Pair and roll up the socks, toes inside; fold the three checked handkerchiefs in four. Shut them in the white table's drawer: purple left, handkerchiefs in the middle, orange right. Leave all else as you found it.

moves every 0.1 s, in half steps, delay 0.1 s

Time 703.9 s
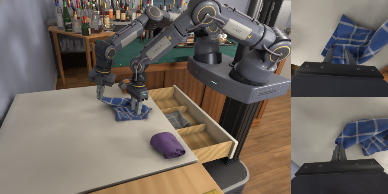C530 R451616446482598499597517482002e510531502 L494629437495600496441500581038e551514427

L503512499
L502508501
L502506501
hold
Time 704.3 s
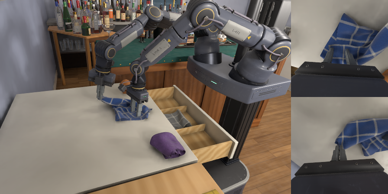C530 R451616446482598499597517482002e510531502 L494631437495600496441500581038e550516427

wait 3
L502502501
hold
hold
L503500499500500500491
hold
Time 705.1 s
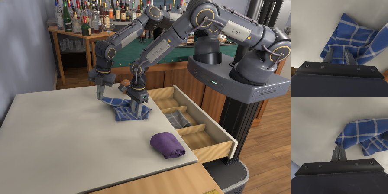C530 R451616446482598499597517482002e510531502 L494631437494600496441500581038e550516427

L502500501500500500490
L502500501500500500495
L503500499500500500504
hold
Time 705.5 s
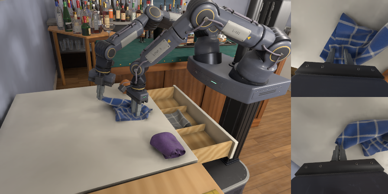C530 R451616446482598499597517482002e510531502 L494631437494600496441500581028e550516426

L503500499498500499497
L502500501
hold
hold
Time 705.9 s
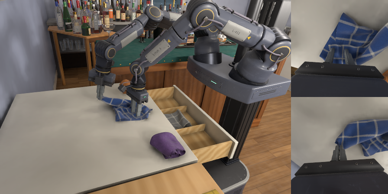C530 R451616446482598499597517482002e510531502 L494631437495600496441500581032e550516427

L502500501499500502490
hold
L503500499500500500496
hold
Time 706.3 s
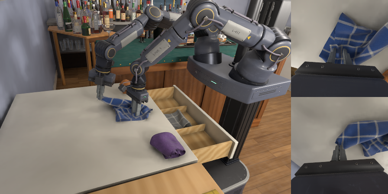C530 R451616446482598499597517482002e510531502 L494631437494600496441500581018e550516427

hold
hold
L503500499500500500492
hold
hold
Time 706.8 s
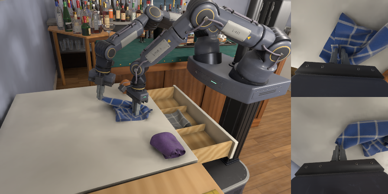C530 R451616446482598499597517482002e510531502 L494631437494600496441500581010e550516427

hold
L502500501500500500497
hold
L502500501500500500504
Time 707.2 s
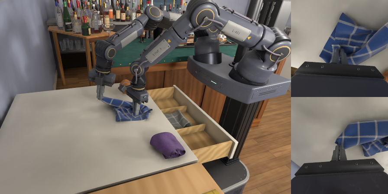C530 R451616446482598499597517482002e510531502 L494631437495600496441500581004e550516427

hold
L502500501499500502495
hold
hold
hold
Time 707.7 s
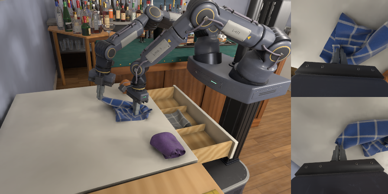C530 R451616446482598499597517482002e510531502 L494631437494600496441500581002e550516427

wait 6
R502496501 L504490500500498500500
R504494501 L507478498500494500500
R506488502499500497500 L508466497500492500500
R507484503 L510458495500490500500
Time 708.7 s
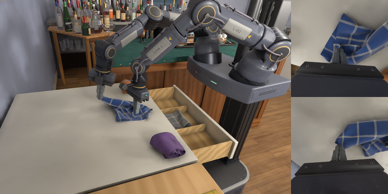C530 R451615446483599499597516482002e510530502 L495628437494600495438500578002e552512427

R507480505 L510454495500490500500
R509478505 L510452497500490500500
R509476505e496492509 L511454500501492498500
R511476506501500498500 L511452500501490498500
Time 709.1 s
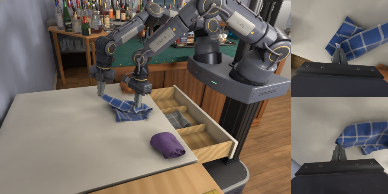C530 R452611447484599499597516482002e510527504 L497618436495600495433500574002e555505427

R512468509500500496500 L513446499500482500500
R514456509500500496500 L513436499500476500500e526460495
R517448511500500496500 L515430501503474499500
R519446512500500496500 L515430501503474499500
